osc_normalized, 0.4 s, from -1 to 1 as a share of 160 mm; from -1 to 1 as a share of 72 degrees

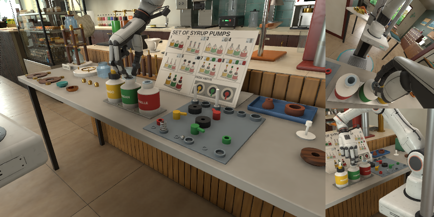R 583 2 136, -1 -1 -100, -91 40 0, 14, tips 21 49 177, 34 86 178, 9 82 177, -15 61 80, -31 60 72. Base. Camera 19 -576 338, 73 55 -41, 59 -81 -4

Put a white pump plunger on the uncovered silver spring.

[0.000, 0.000, 0.000, 0.000, 0.000, 0.000, 0.72, 0.000, -0.006, 0.000, 0.000, 0.006, 0.000, 0.000, 0.021, 0.000, 0.005, -0.022, 0.046, 0.003, -0.020, 0.043, 0.000, 0.000, 0.000]
